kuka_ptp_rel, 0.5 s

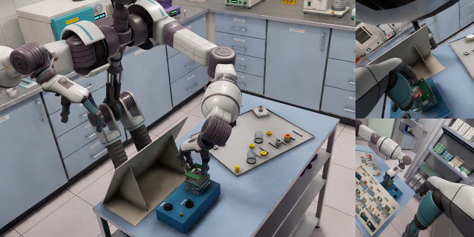R joints 106 106 -65 125 104 -71 1, 447 -499 465, -1 1 -100, 94 35 0, 119, tips 21 -14 152, 30 130 154, 6 130 155. L joints 98 -2 -90 59 114 -100 -113, 644 -188 162, 0 2 -100, 100 9 0, 46, tips 21 -24 154, 33 -88 155, 9 -92 154. Torso joints 511. Base. Camera 1390 -997 1075, -60 60 -53, 74 67 -8

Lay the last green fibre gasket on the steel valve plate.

L: PTP_REL {A1 -0.82, A2 -0.23, A3 -0.15, A4 -0.68, A5 -0.74, A6 0.31, A7 -0.64}
L: GRIP(31.2)
